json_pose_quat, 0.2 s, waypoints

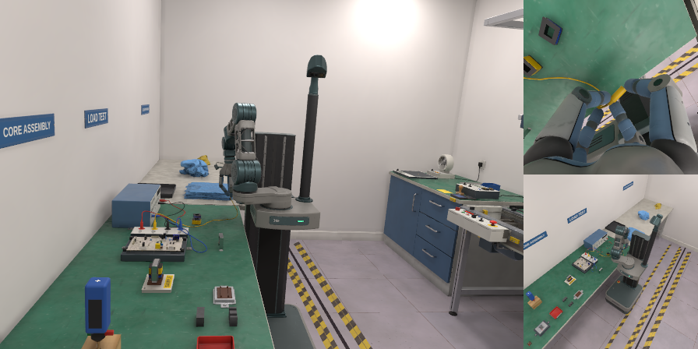R -171 -205 126, 8 7 -99, -4 100 7, 3, tips 0 -13 157, 44 0 157, 0 9 156, -32 0 157. Base. Camera 1808 -324 607, -97 14 -18, 13 99 6
{"arm": {"position": [-0.171, -0.205, 0.126], "rotation": [0.043, -0.017, 0.998, 0.035], "gripper": 0.003, "thumb": [0.000, -0.013, 0.157], "index": [0.044, 0.000, 0.157], "middle": [0.000, 0.009, 0.156], "ring": [-0.032, 0.000, 0.157]}, "base": [0.000, 0.000, 0.000]}

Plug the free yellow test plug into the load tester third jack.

{"arm": {"position": [-0.111, -0.215, 0.147], "rotation": [0.048, -0.017, 0.998, 0.037], "gripper": 0.000, "thumb": [0.000, -0.009, 0.155], "index": [0.043, 0.000, 0.158], "middle": [0.000, 0.004, 0.154], "ring": [-0.033, 0.000, 0.158]}}
